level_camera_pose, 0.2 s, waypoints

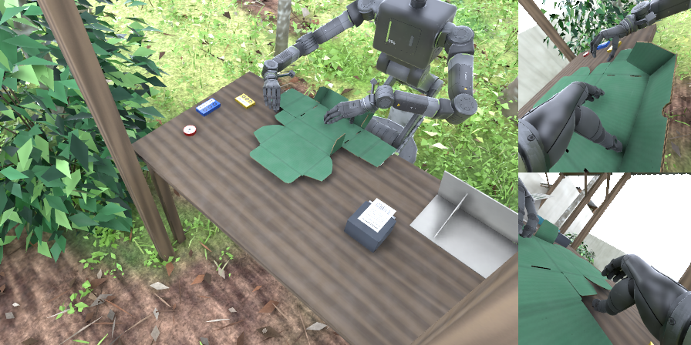R 67 1053 1234, 3 64 -76, 3 -76 -64, 52, tips 15 13 125, 21 80 126, 4 81 125, -12 81 122, -28 83 110. L 338 1072 1178, -23 96 17, 97 23 0, 96, tips 15 12 123, 21 -105 124, 4 -107 126, -13 -107 122, -28 -102 104. Base. Camera 1898, -1 77 64, 100 1 0
R517763558503564424503424436052t500500500i500500500m500500500r500500500l500500500 L584768545477596517597523500096t500500500i500500500m500500500r500500500l500500500 B500500500

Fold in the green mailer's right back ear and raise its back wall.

R519764554503565424503424436052m500499500 L585769544477596517597523500096t500500501i500499500l499497499
